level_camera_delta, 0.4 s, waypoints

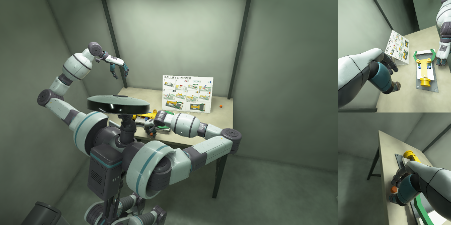R -196 1054 936, 0 100 0, -70 0 72, 34, tips 21 31 153, 34 85 155, 9 85 154. L -401 692 1198, 0 100 0, -95 0 -31, 36, tips 22 -29 153, 34 -86 155, 9 -87 155. Base. Camera 1075, -4 67 74, 100 6 0

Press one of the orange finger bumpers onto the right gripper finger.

R500500500500500500487t500507500i500493500m500493500 L500500500t500501500i500500500m500500500 B500500500
